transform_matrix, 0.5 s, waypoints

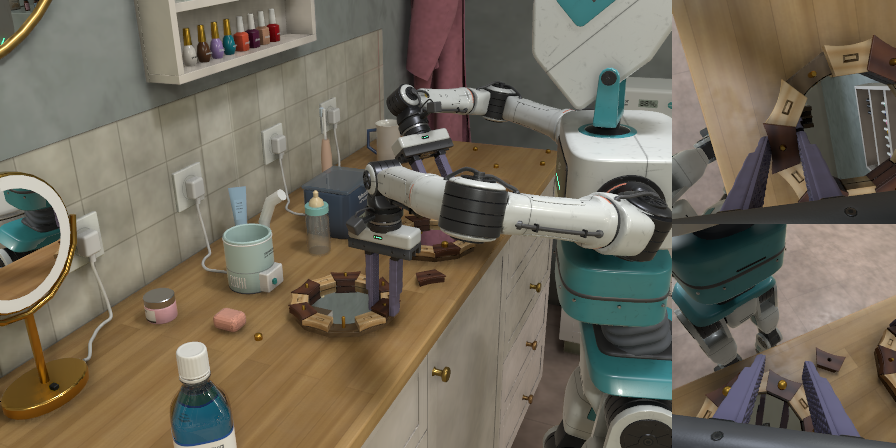R 371 -129 134, -42 49 -76, 76 64 0, 47. L 467 163 34, 2 2 -100, 94 -34 1, 33. Base. Camera 276 1338 715, 21 -90 -39, -98 -21 -5
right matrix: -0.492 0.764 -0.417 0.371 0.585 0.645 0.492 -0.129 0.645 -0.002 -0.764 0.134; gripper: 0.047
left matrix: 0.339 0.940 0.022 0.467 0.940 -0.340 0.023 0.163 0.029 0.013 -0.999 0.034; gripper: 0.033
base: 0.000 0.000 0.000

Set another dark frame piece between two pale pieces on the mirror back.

right matrix: -0.492 0.764 -0.417 0.360 0.585 0.645 0.492 -0.140 0.645 -0.002 -0.764 0.134
left matrix: 0.338 0.941 0.023 0.467 0.941 -0.339 0.023 0.163 0.030 0.014 -0.999 0.028; gripper: 0.046
